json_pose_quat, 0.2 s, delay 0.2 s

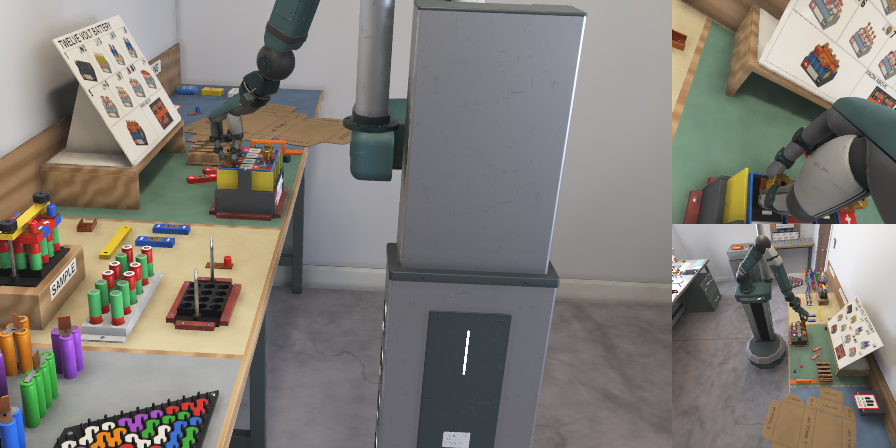R 304 463 952, 0 0 -100, 50 87 0, 2, tips 14 33 125, 20 56 125, 7 44 71. Base. Camera -1255 209 1431, 93 1 -37, 3 -100 4
{"arm": {"position": [0.304, 0.463, 0.952], "rotation": [0.001, -0.258, -0.966, 0.000], "gripper": 0.002, "thumb": [0.014, 0.033, 0.125], "index": [0.020, 0.056, 0.125], "middle": [0.007, 0.044, 0.071]}, "base": [0.000, 0.000, 0.000]}

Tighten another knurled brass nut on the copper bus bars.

{"arm": {"position": [0.309, 0.461, 0.953], "rotation": [0.002, -0.260, -0.966, -0.001], "gripper": 0.013, "thumb": [0.014, 0.028, 0.124], "index": [0.017, 0.066, 0.126]}, "base": [0.000, 0.000, -0.002]}
